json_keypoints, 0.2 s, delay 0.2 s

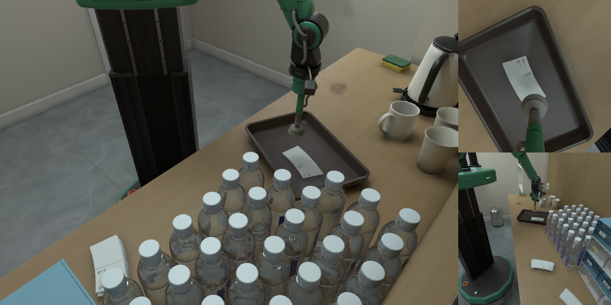R 294 459 98, 0 0 -100, 0 -100 0, 40. Camera 1003 278 652, -75 0 -66, 2 100 -2
{"arm": {"points": [293.7, 459.2, 217.7, 294.0, 489.0, 97.7, 294.0, 429.0, 97.8]}}

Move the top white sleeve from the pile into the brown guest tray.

{"done": true}
